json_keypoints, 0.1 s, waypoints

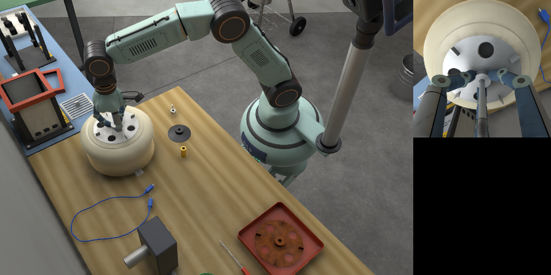R 494 -189 139, 0 0 -100, 91 41 0, 22, tips 0 -19 146, 17 10 146, -17 9 146. Base. Camera 720 540 955, -41 -49 -77, -80 60 4
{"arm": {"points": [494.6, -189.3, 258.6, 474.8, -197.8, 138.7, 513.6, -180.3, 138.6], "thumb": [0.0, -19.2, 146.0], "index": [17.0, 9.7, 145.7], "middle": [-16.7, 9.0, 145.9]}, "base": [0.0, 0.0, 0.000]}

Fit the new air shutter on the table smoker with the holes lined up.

{"arm": {"points": [494.6, -189.1, 259.3, 480.7, -195.0, 139.3, 507.8, -182.8, 139.3], "thumb": [0.0, -20.3, 146.0], "index": [18.1, 10.6, 145.7], "middle": [-17.7, 10.0, 145.8]}, "base": [0.1, 0.2, 0.000]}
